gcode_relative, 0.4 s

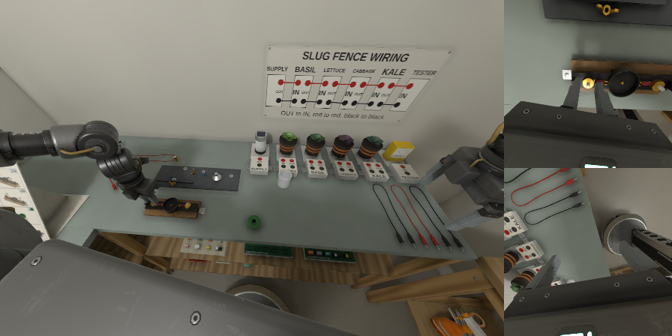R 428 -354 271, 0 0 -100, -100 -7 0, 110. L 352 470 57, 0 0 -100, 0 -100 0, 27. Base. Camera 126 19 616, 64 16 -75, 24 -97 0

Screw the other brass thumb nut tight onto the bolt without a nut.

T2 G91 G1 X0.1 Y0.1 Z0.2 A-0.1 B0.1 C51.3 S26.8
